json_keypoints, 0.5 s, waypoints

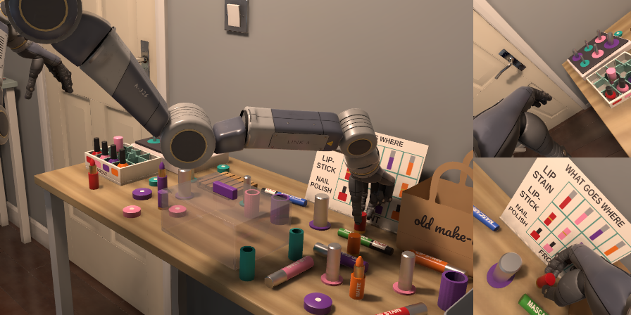R 618 -455 40, 0 0 -100, 98 18 0, 18, tips 15 29 125, 24 63 126, 6 62 126, -10 41 66, -22 39 60. L 382 378 192, 0 0 -100, -100 0 0, 96, tips 15 12 123, 21 -106 124, 4 -106 125, -13 -107 122, -28 -104 102. Base. Camera -341 -1016 539, 68 65 -33, 70 -72 2
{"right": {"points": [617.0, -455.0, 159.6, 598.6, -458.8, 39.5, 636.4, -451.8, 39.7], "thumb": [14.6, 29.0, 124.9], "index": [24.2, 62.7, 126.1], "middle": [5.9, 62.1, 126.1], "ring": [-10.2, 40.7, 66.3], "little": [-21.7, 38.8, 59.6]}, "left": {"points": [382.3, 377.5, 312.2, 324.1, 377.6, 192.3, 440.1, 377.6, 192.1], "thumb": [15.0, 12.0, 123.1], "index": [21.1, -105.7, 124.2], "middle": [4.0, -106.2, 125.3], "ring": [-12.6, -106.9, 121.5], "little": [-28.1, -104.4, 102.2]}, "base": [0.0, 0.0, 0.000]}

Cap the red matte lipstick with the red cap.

{"right": {"points": [617.1, -455.5, 193.3, 606.9, -457.7, 73.3, 628.1, -453.8, 73.4], "thumb": [16.0, 42.9, 120.7], "index": [23.0, 55.7, 123.4], "middle": [5.9, 55.7, 123.0], "ring": [-10.2, 40.6, 61.0], "little": [-20.1, 39.8, 54.3]}, "left": {"points": [382.5, 377.4, 312.2, 324.2, 377.5, 192.3, 440.2, 377.5, 192.0]}}
